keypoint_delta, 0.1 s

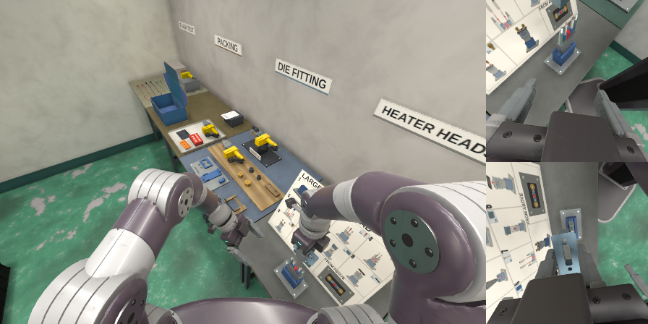R 185 595 247, 7 100 -6, -78 2 -62, 35. L 36 676 292, 63 72 -30, -43 0 -90, 94. Base. Camera 828, 0 69 73, 100 0 0

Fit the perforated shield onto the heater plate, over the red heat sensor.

R495522495493501491497500502 L500500500 B500500500
